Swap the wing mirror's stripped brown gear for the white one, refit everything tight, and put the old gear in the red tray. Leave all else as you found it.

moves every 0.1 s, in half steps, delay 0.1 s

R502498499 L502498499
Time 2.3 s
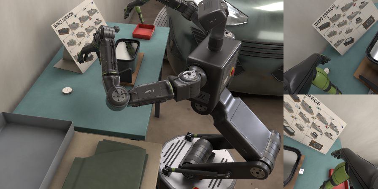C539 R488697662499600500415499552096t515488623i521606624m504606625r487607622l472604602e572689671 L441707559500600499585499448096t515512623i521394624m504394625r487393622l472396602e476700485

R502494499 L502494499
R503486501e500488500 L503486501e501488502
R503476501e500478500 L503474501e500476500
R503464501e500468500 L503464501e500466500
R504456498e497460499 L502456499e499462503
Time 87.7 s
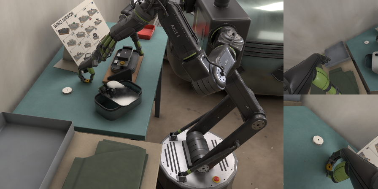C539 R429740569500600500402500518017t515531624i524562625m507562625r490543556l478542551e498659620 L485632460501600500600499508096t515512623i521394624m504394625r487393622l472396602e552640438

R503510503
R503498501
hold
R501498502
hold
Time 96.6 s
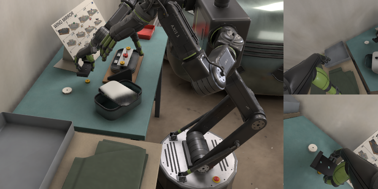C539 R429723569499600500402499518051t515514624i524579625m506580625r490543556l478541551e498649623 L485632460501600500600499508096t515512623i521394624m504394625r487393622l472396602e552640438

R503556503
R503542503t500522496m500489498
R502528504
R502512504
hold
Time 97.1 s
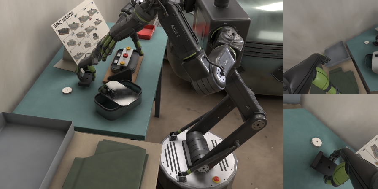C539 R428737569499600500402499518051t514514624i524579625m506580625r490543556l478541551e498658621 L485632460501600500600499508096t515512623i521394624m504394625r487393622l472396602e552640438

hold
hold
R503498501
R501500502
R501502502
R503502501
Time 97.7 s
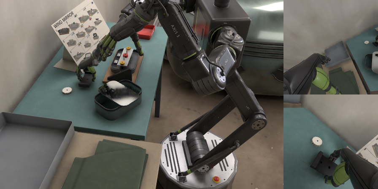C539 R428738569499600500402499518051t514514624i524579625m506580625r490543556l478541551e498658621 L485632460501600500600499508096t515512623i521394624m504394625r487393622l472396602e552640438

R503502501
R503504501t503522496
R503504501
R503504503
R503498501
hold
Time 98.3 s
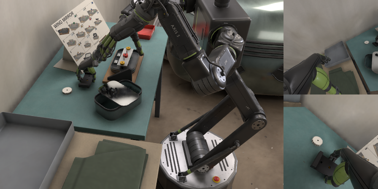C539 R428739569498600500402498518051t514514624i524579625m506580625r490543556l478541551e498659620 L485632460501600500600499508096t515512623i521394624m504394625r487393622l472396602e552640438

R503498501
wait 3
Rt501512499i499494500m500493499
Rt500501500i500499500m500499500
Rt500498500i500502500m500502500
Rt500496500i500504500m500504500
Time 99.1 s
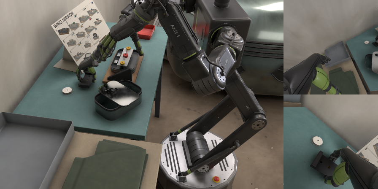C539 R428739569498600500402498518053t515513625i524580626m506581626r490543556l478541551e498659620 L485632460501600500600499508096t515512623i521394624m504394625r487393622l472396602e552640438

Rt500494500i500506500m500507500r500499502l500500501
Rm500505500r500499504
Rt500497500m500502500l501498505
Rr500499506l500499503
Rl500499502
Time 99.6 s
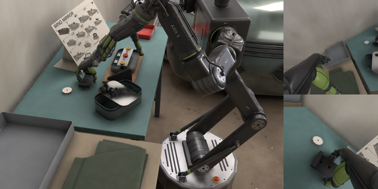C539 R428739569499600500402499518065t515507625i524586626m506587626r490541560l478540554e498659620 L485632460501600500600499508096t515512623i521394624m504394625r487393622l472396602e552640438

Rr500499505l501498503
Rr500500502
Rr500500502l501499503
hold
R503488503t500499500i500501500m500501500
R503470503l500501501
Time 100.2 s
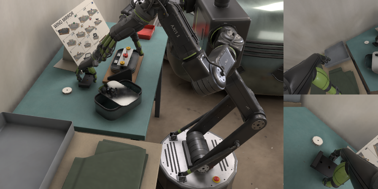C539 R428739569499600500402499518065t515507625i524586626m506586626r490540566l479538559e498659621 L485632460501600500600499508096t515512623i521394624m504394625r487393622l472396602e552640438

R501450502
R501436502
R502428504
R502426504
R507428506
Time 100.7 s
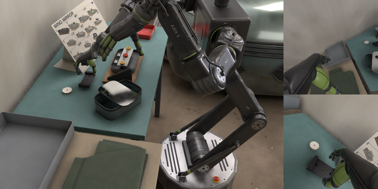C539 R428726569498600500402498518066t514506625i524587626m506587626r490540566l479539559e498651623 L485632460501600500600499508096t515512623i521394624m504394625r487393622l472396602e552640438

R515432513
R530442528t500510500i500491500m500489500
R554462548t500511500i500489500m500488500
R575480565499500498500t500511500i500489500m500488500
R583490575t500509500
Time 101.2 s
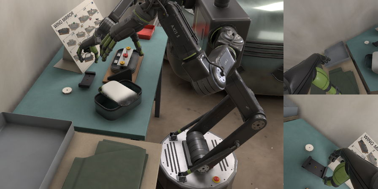C539 R435710574498600500402498518052t515513625i524580626m506579626r490540566l479539560e500640634 L485632459501600500600499508096t515512623i521394624m504394625r487393622l472396602e552640438

R589496577t500503500i500495500m500496500
R591500578t500503500
R589500579t501502499i500497499m500497499
R589500577501498497500t501509498i499495499m500495498r500500498l500500498
R585502574500498496500t500501500i500499500m500500499r501500500l501500500e556494578
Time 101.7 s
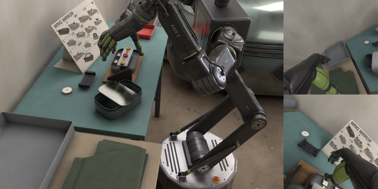C539 R458709594498600500402498518036t515521624i524572625m506572626r490540566l479539560e511636659 L485632460501600500600499508096t515512623i521394624m504394625r487393622l472396602e552640438

R575500565i500501500m500502500l500500501e554500568
R561508554m500503501r500500501l500500501e546510554
R544524540i500501500
R528532523
R513528510
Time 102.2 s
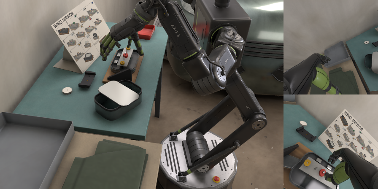C539 R476711610499600500401499517035t515522624i524572625m506572625r490540566l478539560e524637675 L485632460501600500600499508096t515512623i521394624m504394625r487393622l472396602e552640438

R503520503
R501510502
R503504501
hold
hold
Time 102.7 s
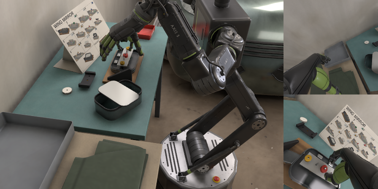C539 R477716611500600500401500517035t515522624i524572625m506572625r490540566l478539560e524640676 L485632460501600500600499508096t515512623i521394624m504394625r487393622l472396602e552640438

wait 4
R502500499
hold
R501498502
hold
R501498502
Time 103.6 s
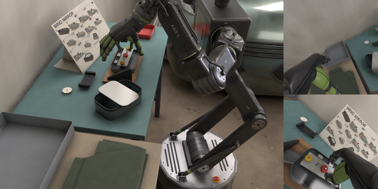C539 R477717611500600500401500517035t515522624i524572625m506572625r490540566l478539560e524640676 L485632460501600500600499508096t515512623i521394624m504394625r487393622l472396602e552640438

R502510499
R503522497500502500500
R504528498
R502528499t500505500i500496500m500495500
R502522499t500506500
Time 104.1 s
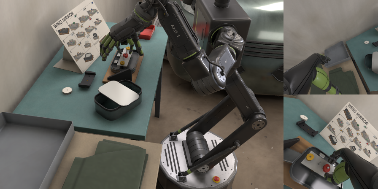C539 R477722610500600500402500518035t515522624i524572625m506572625r490540566l478539560e522642675 L485632460501600500600499508096t515512623i521394624m504394625r487393622l472396602e552640438

R503518501i500496500m500495500
Rt500505500i500496500m500495500
R503502501t500504500i500496500m500495500
Rt500499500i500496500m500499500
Rt500499500i500498500m500501500
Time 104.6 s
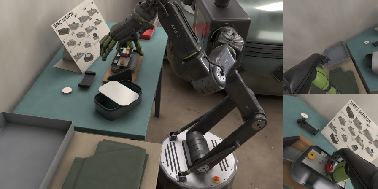C539 R477725610500600500402500518022t515528625i524565625m506565626r490540566l478539560e521644674 L485632460501600500600499508096t515512623i521394624m504394625r487393622l472396602e552640438

Rt501509497i500497499m500496498r500500499
Rt502518495i499493498m500491497r500500497l501500497
R501496502
R501482502t501515496i499493498r500500497
R501466502m499491497r500500497l501500498
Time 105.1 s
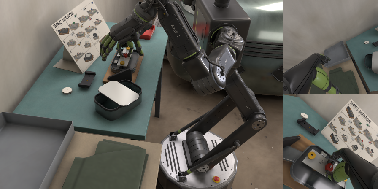C539 R477724610500600500402500518019t515530624i524564625m507565625r490540563l479539557e521644674 L485632460501600500600499508096t515512623i521394624m504394625r487393622l472396602e552640438

R503456501l501500498
R503450501r500500497l500500498e511470504
R499450503500502500500r500500497l500500498
R494452507500508500500
R481464517500528500500r500501497l500501498
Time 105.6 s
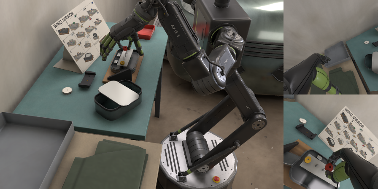C539 R477713611500600500402500519019t515530624i524563625m506565625r490540559l479539554e524638675 L485632460501600500600499508096t515512623i521394624m504394625r487393622l472396602e552640438

R463476530500550500500
R444488542500574500500
R433494551500590500500r499501499l500501499
R428498556502596499500t501516495l500501499e453500442
R430502555503596501500t501518494i499492497m500490496r500502499e453504438
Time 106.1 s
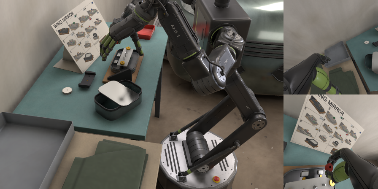C539 R463708621500600499431501572019t515530624i524563625m506565625r490541557l478541552e518636669 L485632460501600500600499508096t515512623i521394624m504394625r487393622l472396602e552640438

R440516548503584501500t501521493i498491497m500489495l500501499
R454534540502566499500m500488495
R472550526501542502500
R488564512501520502500t502521493i499491497
R498570505t501519494i499492498m499490496
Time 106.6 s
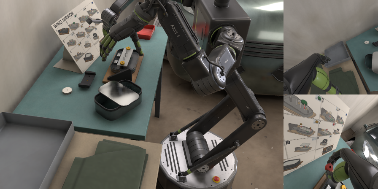C539 R450717631500600499485501599019t515530624i523563625m507564625r490543556l478542551e508642656 L485632460501600500600499508096t515512623i521394624m504394625r487393622l472396602e552640438

R502570504t501515496i499494499m499492497
R503566501
R503560501i499494498
R503546501
R503530501
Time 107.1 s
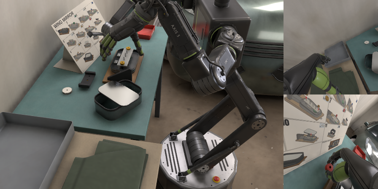C539 R450735631500600500486500599019t515530624i523563625m506565625r490543556l478542551e505652652 L485632460501600500600499508096t515512623i521394624m504394625r487393622l472396602e552640438

R501514502
hold
R503498501
hold
hold
R503502501
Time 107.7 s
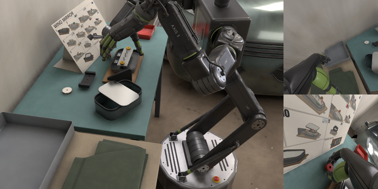C539 R450738631500600500486500599019t515530624i523563625m506565625r490543556l478542551e505655651 L485632460501600500600499508096t515512623i521394624m504394625r487393622l472396602e552640438

R501506502
R501510502
R503510501
R503508501
R503498501t501517494i499493498m500491496
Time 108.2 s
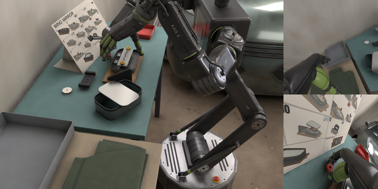C539 R450740631500600500486500599019t515530624i523563625m506564625r490543556l478542551e505656651 L485632460501600500600499508096t515512623i521394624m504394625r487393622l472396602e552640438

Rt501518494m500490496
hold
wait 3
Rt501513496i499495498m500493497
R502498504t500504499i500499499m500498499
Rt500499500i500501500m500501500
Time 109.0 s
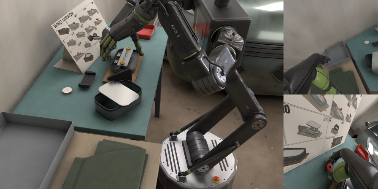C539 R450740631500600500486500599019t515530624i523563625m506565625r490543556l478542551e505656651 L485632460501600500600499508096t515512623i521394624m504394625r487393622l472396602e552640438

Rt500497500i500503500m500503500
Rt500495500i500505500m500505500
Rt500493500i500508500m500507500r500498503l500499501
Rt500495500i500505501m500504500r500498506l501498505
Rr500499505l500498504
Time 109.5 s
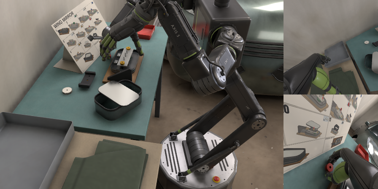C539 R450740631500600500486500599030t514524624i524569625m506570625r490542556l478542551e505656651 L485632460501600500600499508096t515512623i521394624m504394625r487393622l472396602e552640438

Rr500499503l501498506
Rt501500500r500500502
Rr500500502l501500504
Rr500500502l500500502
Rr500500502
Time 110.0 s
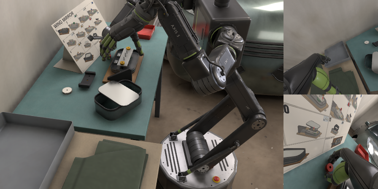C539 R450740631500600500486500599035t515522624i524571626m506572625r490541563l479539559e505656651 L485632460501600500600499508096t515512623i521394624m504394625r487393622l472396602e552640438

R503492501t500499500i500502500m500501500r500500502
R503476501
R501458502r500500502
R501442502
R502430499
R503426501500502500500
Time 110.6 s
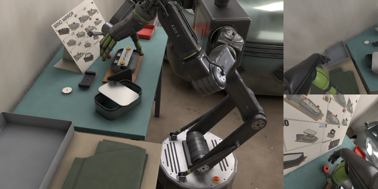C539 R450732631500600500486500599037t515521624i524573626m506573625r490541566l478539559e506651653 L485632460501600500600499508096t515512623i521394624m504394625r487393622l472396602e552640438

R505430502500508500500
R513434501500532500500
R522442501500558500500t500501500i500499500
R530464500500582500500t500507499i500496499m500497499r500500499l500500499e485488467
R538486501502600499500t500501500i500499500m500499500l501500500e484498463
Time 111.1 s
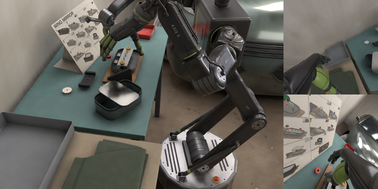C539 R453714631499600500509501600037t515521624i524573626m506573625r490541566l478539559e506644653 L485632460501600500600499508096t515512623i521394624m504394625r487393622l472396602e552640438

R540494502502608499500t501509499i500495499m500495499r500500498l501500499e487500471
R542498501499610498500t500499500i500501500m500501500r499500500l500500501e494504487
R540498502500608500500t500506499i500496499m500497499r500500499l500500499e501512506
R541500504500608500500t499495501i500502501m500501501r500500501l500500501
R543500503500608500500
